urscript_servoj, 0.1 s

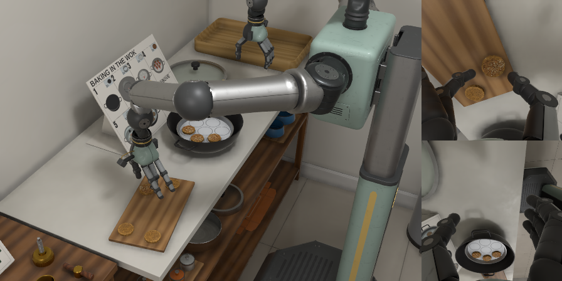R joints 126 50 -122 121 -76 17 -24, 455 -264 204, 0 0 -100, -100 -1 0, 104, tips 0 -62 145, 23 60 146, 0 60 146, -23 60 146. L joints 105 52 -126 91 -66 8 -71, 539 387 63, -1 1 -100, 94 -33 -1, 51, tips 0 35 145, 23 -103 129, 0 -33 147, -23 -103 129. Torso joints 746. Base. Camera -202 1440 1150, 35 -72 -59, -89 -45 1
servoj([2.1914, 0.8751, -2.1251, 2.1137, -1.3234, 0.2983, -0.4140]) # right
rq_move(45) # right
set_thumb([0.000, -0.062, 0.145]) # right
set_index([0.023, 0.060, 0.146]) # right
set_middle([0.000, 0.060, 0.146]) # right
set_ring([-0.023, 0.060, 0.146]) # right
servoj([1.8282, 0.9155, -2.1920, 1.5947, -1.1594, 0.1449, -1.2449]) # left
rq_move(153) # left
set_thumb([0.000, 0.035, 0.145]) # left
set_index([0.023, -0.103, 0.129]) # left
set_middle([0.000, -0.033, 0.147]) # left
set_ring([-0.023, -0.103, 0.129]) # left
set_torso([0.746])
set_base([0.000, 0.000, 0.0000])

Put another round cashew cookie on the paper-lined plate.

rq_move(44) # right
set_index([0.023, 0.059, 0.147]) # right
set_middle([0.000, 0.059, 0.147]) # right
set_ring([-0.023, 0.059, 0.147]) # right
servoj([1.8277, 0.9126, -2.1906, 1.5968, -1.1595, 0.1435, -1.2399]) # left
rq_move(154) # left
set_index([0.023, -0.102, 0.129]) # left
set_base([0.000, 0.000, -0.0004])
